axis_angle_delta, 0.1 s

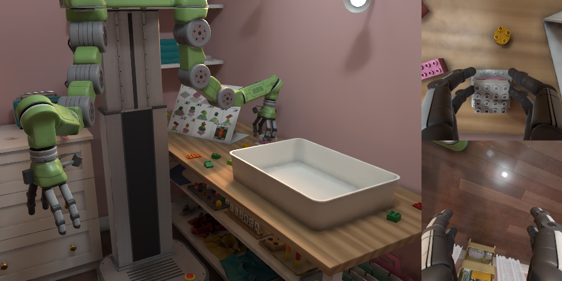R 587 -437 157, 0 0 -100, 94 35 0, 126, tips 18 -74 147, 18 74 147, -18 74 147, -18 -74 147. L 29 590 52, 0 -20 -98, -100 -3 0, 53, tips 19 35 147, 18 -34 146, -18 -36 146, -18 37 146. Base. Camera 1541 -514 627, -84 45 -30, 48 88 -1

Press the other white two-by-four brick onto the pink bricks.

right position: 0.0 0.0 0.0; rotation: -0.99 -0.12 0.02 0.1
left position: 0.0 -0.2 -1.2; rotation: -1.00 0.01 0.03 0.5; thumb: 0.0 0.0 0.0; index: 0.0 0.1 0.0; middle: 0.0 3.6 -1.1; ring: 0.0 -3.6 -1.1
base: 0.0 0.0 0.0
